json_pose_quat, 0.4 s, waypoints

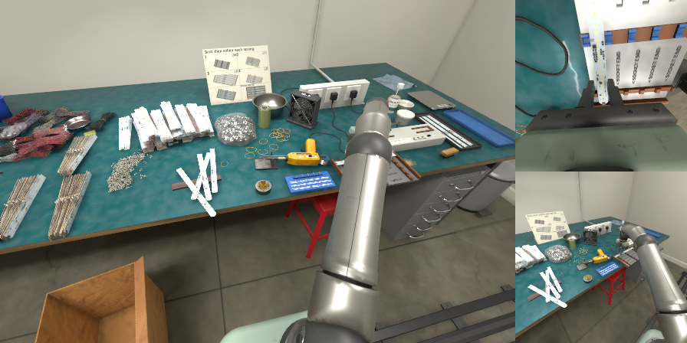R 620 -387 38, 0 11 -99, -100 -2 -1, 24. Base. Camera 13 133 640, 70 -14 -70, -20 -98 0
{"arm": {"position": [0.620, -0.387, 0.038], "rotation": [0.040, -0.713, 0.700, 0.037], "gripper": 0.024}, "base": [0.000, 0.000, 0.000]}

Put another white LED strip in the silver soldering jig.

{"arm": {"position": [0.622, -0.361, 0.095], "rotation": [0.036, -0.738, 0.673, 0.034]}}
